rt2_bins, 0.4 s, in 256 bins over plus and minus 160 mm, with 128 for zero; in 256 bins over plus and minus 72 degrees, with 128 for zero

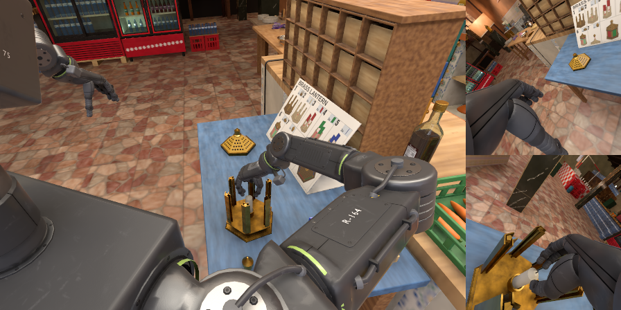R 517 -73 129, 0 3 -100, -7 100 3, 26, tips 12 20 104, 20 59 106, 5 59 106, -8 34 54, -18 33 49. L 478 338 386, 0 0 -100, -100 0 0, 81, tips 13 10 103, 18 -89 104, 3 -90 105, -11 -90 102, -24 -88 86. Base. Camera 0 -252 683, 73 32 -60, 36 -93 -6

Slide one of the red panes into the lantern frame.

0 130 69 153 131 128 97 173 128 128 128 128 128 128 128 128 128 128 128 129 128 128 128 128 129 128 128 128 128 0 128 128 128 128 128 128 128 128 128 128 128 128 128 128 128 128 128 128
